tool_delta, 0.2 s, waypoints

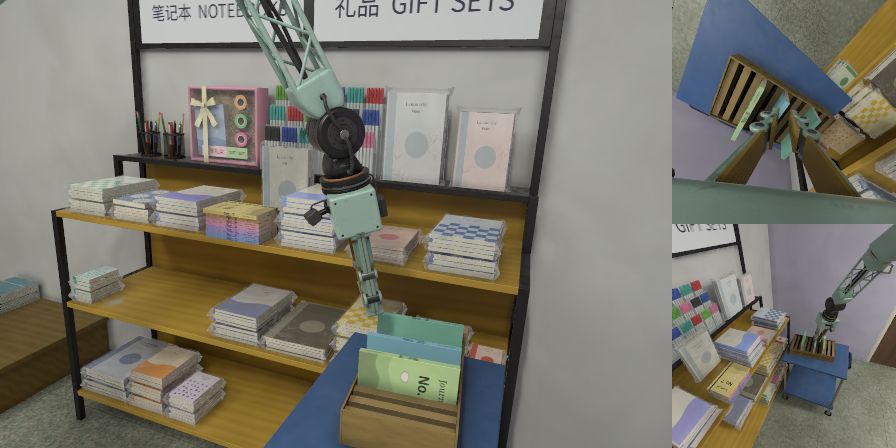R 83 378 854, 25 96 11, -14 -7 99, 21. Base. Camera 590, 1 26 97, 100 -4 0

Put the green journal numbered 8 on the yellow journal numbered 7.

R473454515507514525500 B500500500
